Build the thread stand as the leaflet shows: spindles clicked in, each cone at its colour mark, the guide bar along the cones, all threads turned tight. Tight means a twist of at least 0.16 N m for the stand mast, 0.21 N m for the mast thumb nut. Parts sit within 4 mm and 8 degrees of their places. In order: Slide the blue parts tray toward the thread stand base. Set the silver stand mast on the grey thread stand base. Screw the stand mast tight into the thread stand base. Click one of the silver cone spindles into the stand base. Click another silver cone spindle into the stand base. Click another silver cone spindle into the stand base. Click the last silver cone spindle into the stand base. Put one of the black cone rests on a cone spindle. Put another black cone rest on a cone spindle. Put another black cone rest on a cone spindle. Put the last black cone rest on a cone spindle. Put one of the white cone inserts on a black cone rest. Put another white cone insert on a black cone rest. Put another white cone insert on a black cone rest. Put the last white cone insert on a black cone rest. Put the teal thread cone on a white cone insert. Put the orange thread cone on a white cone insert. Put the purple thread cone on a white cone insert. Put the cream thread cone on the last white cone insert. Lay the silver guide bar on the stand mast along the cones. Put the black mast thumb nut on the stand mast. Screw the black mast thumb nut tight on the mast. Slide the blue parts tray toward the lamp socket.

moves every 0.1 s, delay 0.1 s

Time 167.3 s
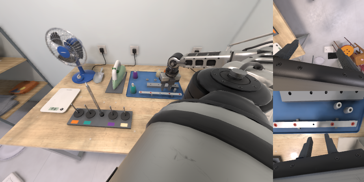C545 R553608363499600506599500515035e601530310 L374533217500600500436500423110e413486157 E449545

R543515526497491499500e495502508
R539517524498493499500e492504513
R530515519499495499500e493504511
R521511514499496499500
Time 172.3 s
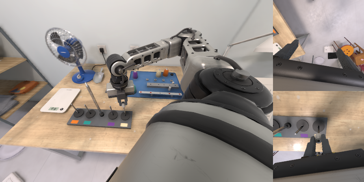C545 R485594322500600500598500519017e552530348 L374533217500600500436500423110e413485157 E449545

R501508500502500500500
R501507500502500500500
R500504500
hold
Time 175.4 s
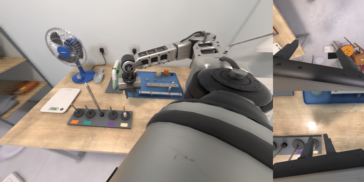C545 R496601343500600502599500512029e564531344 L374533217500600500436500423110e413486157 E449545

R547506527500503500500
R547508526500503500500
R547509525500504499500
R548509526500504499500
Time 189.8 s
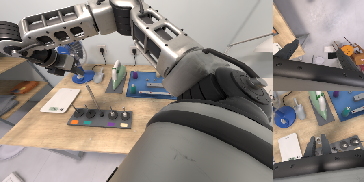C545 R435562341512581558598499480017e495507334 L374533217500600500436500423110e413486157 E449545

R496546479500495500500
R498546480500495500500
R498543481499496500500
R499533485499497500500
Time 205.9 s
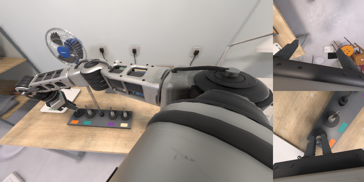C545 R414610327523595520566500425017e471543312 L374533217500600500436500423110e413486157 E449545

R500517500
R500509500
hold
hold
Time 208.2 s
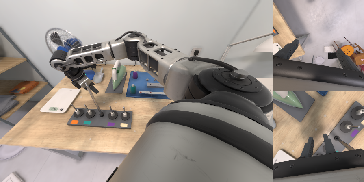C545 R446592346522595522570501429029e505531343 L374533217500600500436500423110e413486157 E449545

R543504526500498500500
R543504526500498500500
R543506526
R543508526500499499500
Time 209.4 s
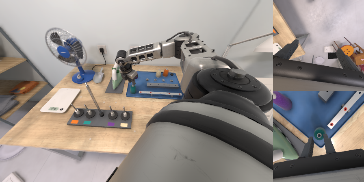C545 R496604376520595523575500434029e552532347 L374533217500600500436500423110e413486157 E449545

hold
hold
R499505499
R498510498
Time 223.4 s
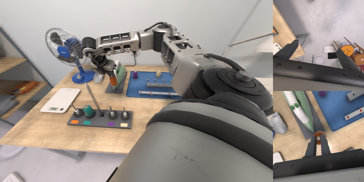C545 R462582367515590541594499467013e528526349 L374533217500600500436500423110e413486157 E449545

R453494477
R452494477
R453494478
R453494478e454496476
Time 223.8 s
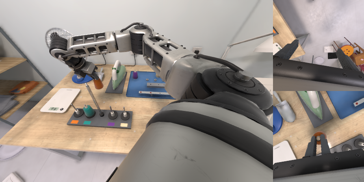C545 R441579357515590541594499467013e507525344 L374533217500600500436500423110e413486157 E449545

R453494476500499501500e455495472
R456496471
R462499466
R471502461
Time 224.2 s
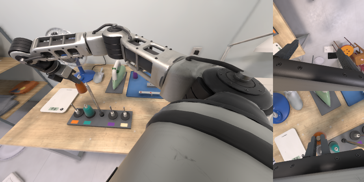C545 R419577343515590541595499468013e483524328 L374533217500600500436500423110e413486157 E449545

R480504458
R489505465
R495505475
R498503487
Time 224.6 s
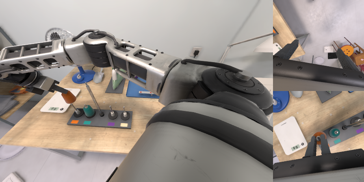C545 R413579329514590542595500468013e477526321 L374533217500600500436500423110e413486157 E449545

hold
hold
hold
R500505500
R500510500
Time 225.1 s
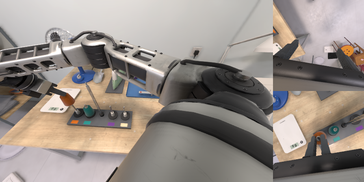C545 R413580327514590541595500468013e476526320 L374533217500600500436500423110e413486157 E449545

R500514500
R501516500
R501522500
R500528500
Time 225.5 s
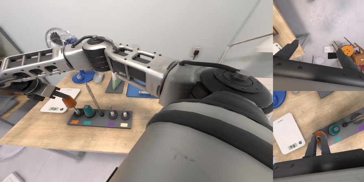C545 R413585327514590541595500468013e475529320 L374533217500600500436500423110e413486157 E449545

R500531500
R500530500
R500527500
R500522500
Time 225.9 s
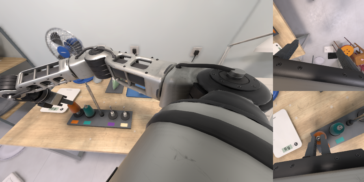C545 R413598327514590541595500468013e475536319 L374533217500600500436500423110e413486157 E449545

R500512500
hold
R500500500
hold
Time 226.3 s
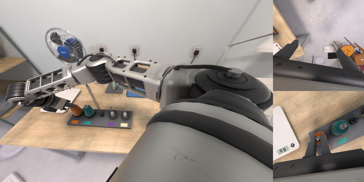C545 R413604327514590541595500468013e475539318 L374533217500600500436500423110e413486157 E449545

R500500499500500500513
hold
R500500500
hold
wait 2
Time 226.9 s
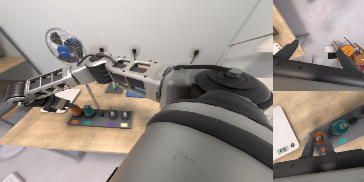C545 R413604327514590541595500468026e475539318 L374533217500600500436500423110e413486157 E449545

R505494505
R511489512500499500500
R519489523499497500500
R527492531498495500500
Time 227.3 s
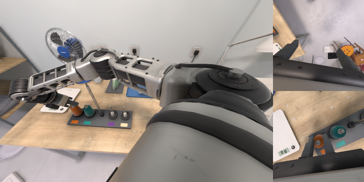C545 R417601330513590542595500469026e477537321 L374533217500600500436500423110e413486157 E449545

R532494536498494500500
R533494538498494500500
R534495538498494500500
R534496538498494500500
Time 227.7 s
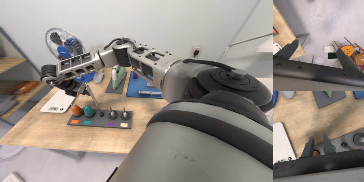C545 R431598346509591540598500478026e493534336 L374533217500600500436500423110e413486157 E449545

R534497538499493500500
R534498538498493500500
R534498538498494500500
R534498538498494500500
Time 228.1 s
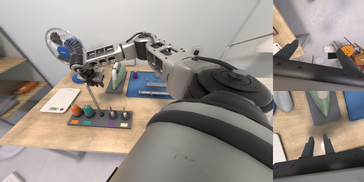C545 R446597363505592538599500488026e511532346 L374533217500600500436500423110e413486157 E449545

R533498537498493500500
R533498538498493500500e537495505
R534498538499493500500e535496503
R534498538499493500503e533498501
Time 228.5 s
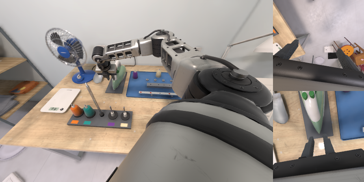C545 R461597380501593536600500499026e529531349 L374533217500600500436500423110e413486157 E449545

R534498538498494500500e528499500
R534499538498494500500e524499499
R534502537499494500500
R534505537499494500500
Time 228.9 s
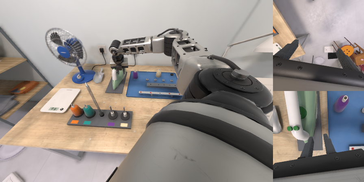C545 R476596397497594533600500509029e541530349 L374533217500600500436500423110e413486157 E449545

R534508537499495499500
R533511537499496499500
R531514535499496500500
R529515532500497500500
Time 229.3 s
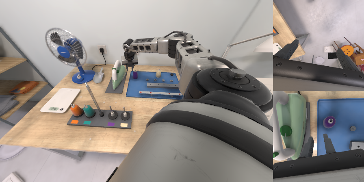C545 R493601415495595531599500517029e546533349 L374533217500600500436500423110e413486157 E449545

R523512525500498500500
R515508517500498500500
R508504509
hold
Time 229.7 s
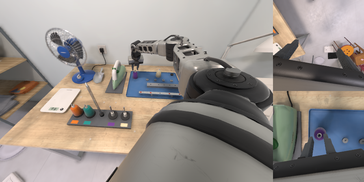C545 R500605422494595530598500519029e544536349 L374533217500600500436500423110e413486157 E449545

hold
hold
R499506501
R499512501
R499514501
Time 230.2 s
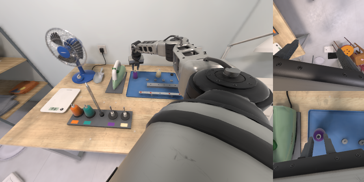C545 R500606423494595530598500519029e543536349 L374533217500600500436500423110e413486157 E449545

R500512501
R500507500
R499502500
hold
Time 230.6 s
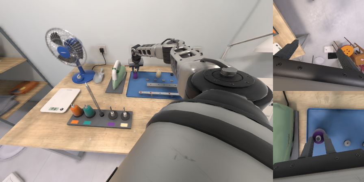C545 R500611423494595530598500519029e542539349 L374533217500600500436500423110e413486157 E449545

R500500500500500500471
hold
hold
hold
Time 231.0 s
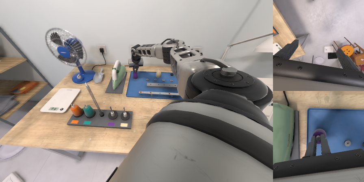C545 R500611423494595530598500519014e541539349 L374533217500600500436500423110e413486157 E449545

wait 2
R499490497
R498480492
R493477480
R489479467
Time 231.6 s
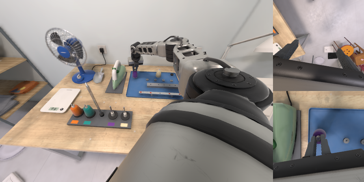C545 R499605420494595531598500519014e544536349 L374533217500600500436500423110e413486157 E449545

R487480458
R486480454
R485480453e516490497
R484481452e511491498
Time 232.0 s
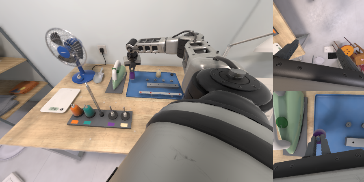C545 R493596402494595531598500519014e555532347 L374533217500600500436500423110e413486157 E449545

R484483451e506494498
R484484451
R484484452
R484484452
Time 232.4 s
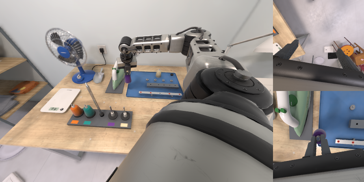C545 R486589381494595531598500519014e559529346 L374533217500600500436500423110e413486157 E449545

R484484451
R484484451
R483486451e482493505
R483487450e476491505
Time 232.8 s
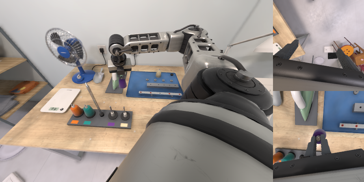C545 R479582359494595531598500519014e555528347 L374533217500600500436500423110e413486157 E449545

R483491449e471492505
R483495450
R484499451
R485503454
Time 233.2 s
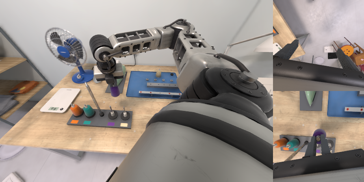C545 R471578337494595531598500519014e543524349 L374532217500600500436500423110e413486157 E449545

R488504464
R492504475
R496503487
hold
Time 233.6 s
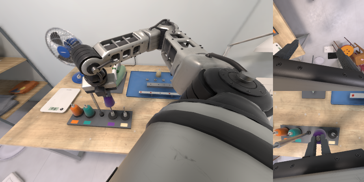C545 R467579323494595531598500519014e529524349 L374533217500600500436500423110e413486157 E449545

R500500500
hold
R500501500
R500504500
R500508500
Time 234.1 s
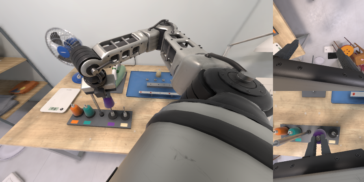C545 R467580323494595531598500519014e528524349 L374533217500600500436500423110e413486157 E449545

R500510500
R500511500
R500515500e499504500
R499519500e499505501
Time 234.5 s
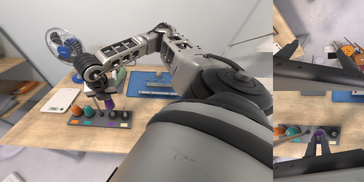C545 R467585323494595531598500519014e528526349 L374533217500600500436500423110e413486157 E449545

R500523500
R500526500
R500527500
R500525500
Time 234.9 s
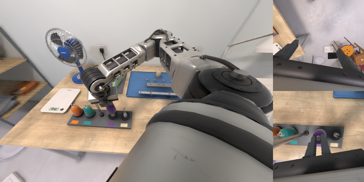C545 R467596323494595531598500519014e527530349 L374533217500600500436500423110e413486157 E449545

R501522500
R500518500
R500510500
hold
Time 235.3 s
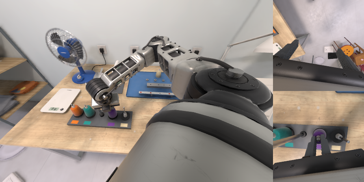C545 R467605323494595531598500519014e526536349 L374533217500600500436500423110e413486157 E449545

hold
R500500500499500500512
hold
R500500500500500500500
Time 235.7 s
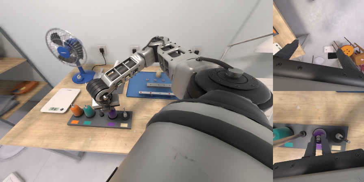C545 R467605323494595530598500519025e526536349 L374533217500600500436500423110e413486157 E449545

hold
hold
hold
R500494507
R501488516
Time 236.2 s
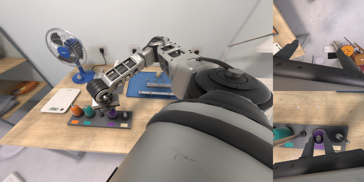C545 R467605323494595530598500519026e526536349 L374533217500600500436500423110e413486157 E449545

R505488529
R509491539e530489502
R516494545
R522495545
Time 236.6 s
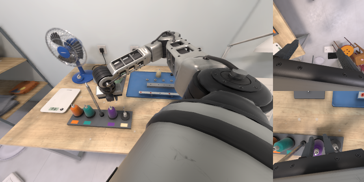C545 R470600337494595530598500519026e535532349 L374533217500600500436500423110e413486157 E449545

R528497542
R532500540
R535501538
R536501537
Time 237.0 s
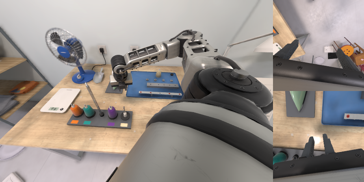C545 R483599356494595530598500519026e554531347 L374533217500600500436500423110e413486157 E449545

R536501537
R536501537
R536501537
R536501537500500500503
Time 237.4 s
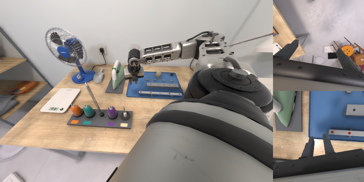C545 R499599372494595530598500519026e569531341 L374533217500600500436500423110e413486157 E449545

R536501537
R536501537
R536501537
R536501537
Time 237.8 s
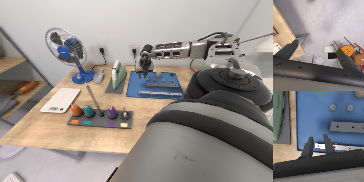C545 R515600388494595530598500519029e578531336 L374533217500600500436500423110e413486157 E449545

R536501537
R536501537
R536501537
R535501537
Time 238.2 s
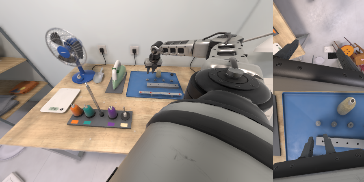C545 R531601405494595530598500519029e580530335 L374533217500600500436500423110e413486157 E449545

R536501537
R535501536
R533501534
R529502531e477502514
